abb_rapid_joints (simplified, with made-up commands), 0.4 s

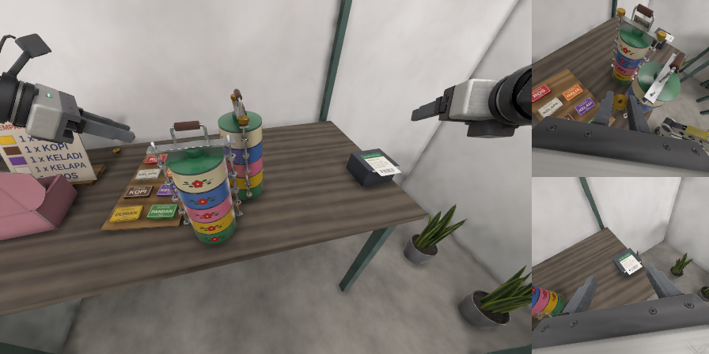R joints 125 80 -109 130 56 -71 -115, 476 -334 335, 81 -14 -57, -17 -99 0, 84. L joints 41 70 -18 108 -79 71 -22, 476 279 302, 49 -59 -65, -77 -64 -1, 25. Torso joints 382. Base. Head 0 42. Camera 124 0 502, 74 0 -67, 0 -100 0
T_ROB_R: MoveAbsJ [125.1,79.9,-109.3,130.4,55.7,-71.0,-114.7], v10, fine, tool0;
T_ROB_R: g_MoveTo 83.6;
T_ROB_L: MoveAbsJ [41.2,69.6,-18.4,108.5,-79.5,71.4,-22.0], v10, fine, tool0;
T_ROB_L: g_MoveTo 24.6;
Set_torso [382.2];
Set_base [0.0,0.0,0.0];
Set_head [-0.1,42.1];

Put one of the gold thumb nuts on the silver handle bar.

T_ROB_R: MoveAbsJ [125.1,79.8,-109.3,130.4,55.7,-71.0,-114.7], v10, fine, tool0;
T_ROB_L: MoveAbsJ [36.6,80.3,-11.8,122.3,-75.2,66.3,-9.0], v200, fine, tool0;
T_ROB_L: g_MoveTo 0.0;
Set_base [-0.1,0.0,0.0];
Set_head [-0.2,42.1];
